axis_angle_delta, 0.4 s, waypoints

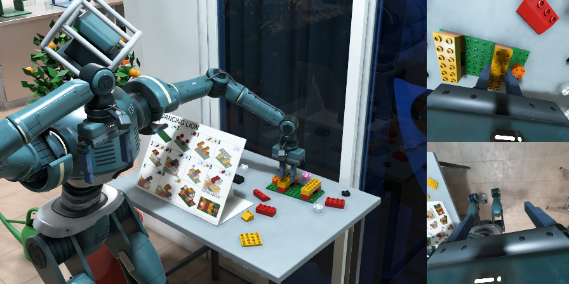R 279 -199 435, 0 0 -100, 1 -100 0, 110. L 329 632 44, 1 0 -100, -100 5 -1, 30. Base. Camera 1107 -982 988, -52 75 -41, 83 55 -3

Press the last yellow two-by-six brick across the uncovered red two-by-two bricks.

right position: 0.1 0.1 0.1; rotation: -0.95 0.06 0.30 0.1
left position: 0.0 0.0 -0.2; rotation: -0.63 0.77 -0.14 0.4; gripper: 0.0
base: 0.0 0.0 0.0
